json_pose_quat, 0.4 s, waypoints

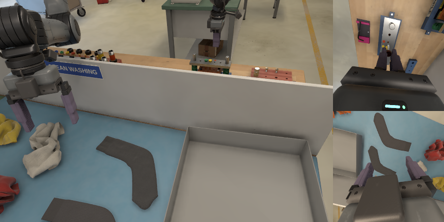R 598 -222 386, 24 0 -97, 0 -100 0, 94. L 21 376 218, 1 -1 -100, 88 -48 1, 14. Base. Camera 1017 15 727, -75 6 -66, 16 98 -9
{"right": {"position": [0.598, -0.222, 0.386], "rotation": [0.000, 0.993, 0.001, 0.122], "gripper": 0.094}, "left": {"position": [0.021, 0.376, 0.218], "rotation": [0.005, 0.861, 0.508, 0.001], "gripper": 0.014}, "base": [0.000, 0.000, 0.000]}

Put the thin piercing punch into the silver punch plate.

{"right": {"position": [0.598, -0.221, 0.386]}, "left": {"position": [0.021, 0.373, 0.187], "rotation": [0.005, 0.861, 0.508, 0.002], "gripper": 0.000}, "base": [0.000, 0.000, -0.001]}
